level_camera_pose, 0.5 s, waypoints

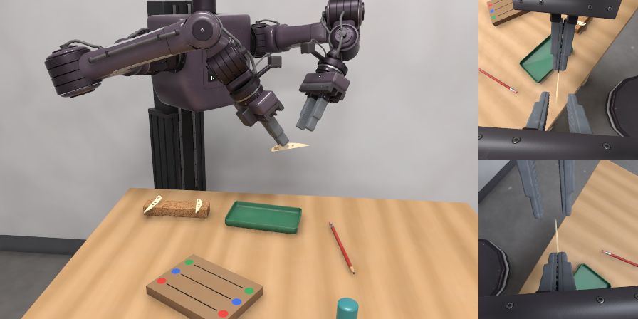R 92 292 888, 56 82 13, 45 -17 -87, 1. L 151 269 925, -43 82 -39, -45 18 87, 24. Camera 442, 0 36 93, 100 0 0
R523573472556582513545483413001 L538567481457582461455518587024

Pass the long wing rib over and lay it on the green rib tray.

R523573472556582513545483413002 L532575476
